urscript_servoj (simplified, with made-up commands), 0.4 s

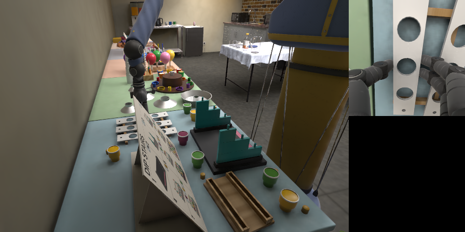R joints 82 60 -122 90 -50 -4 53, 669 -553 23, 0 1 -100, 40 92 1, 49, tips 0 -37 176, 15 35 178, -15 35 178. Torso joints 878. Base. Camera 1147 303 543, -56 -68 -47, -76 65 -3
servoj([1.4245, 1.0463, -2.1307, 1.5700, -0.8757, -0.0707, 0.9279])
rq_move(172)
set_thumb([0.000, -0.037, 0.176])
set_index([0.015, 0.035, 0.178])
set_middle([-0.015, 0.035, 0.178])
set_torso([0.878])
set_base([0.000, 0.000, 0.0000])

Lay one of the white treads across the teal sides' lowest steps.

servoj([1.4793, 1.0855, -2.1057, 1.6282, -0.9486, -0.0741, 0.9392])
rq_move(197)
set_thumb([0.000, -0.026, 0.174])
set_index([0.015, 0.026, 0.176])
set_middle([-0.015, 0.028, 0.176])
set_base([0.000, 0.000, -0.0003])
